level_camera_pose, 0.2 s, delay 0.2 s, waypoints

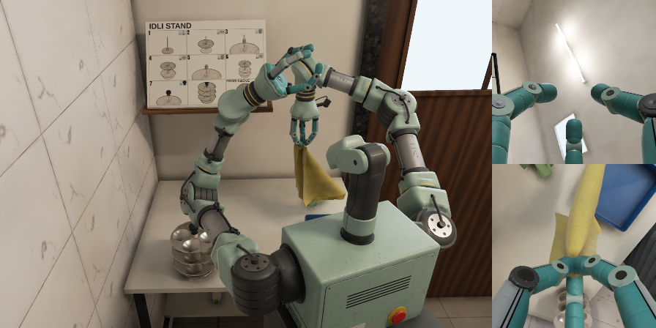R 177 603 1157, 1 100 -1, 0 -1 -100, 0, tips 0 -6 147, 6 2 146, -9 6 147. L 144 257 908, 76 -60 -23, -4 -40 91, 40, tips 0 28 146, 24 -14 147, -24 -14 146. Base. Camera 959, -1 51 86, 100 2 0
R544651539501600499500499400000t500500500i500500500m500500500 L536564477576440477496460591040t500500500i500500500m500500500 B500500500

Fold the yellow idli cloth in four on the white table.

R546651540501600499500499400005t500515491i483492489m519488488 L538564477577440477496460591040t500500501 B500501500
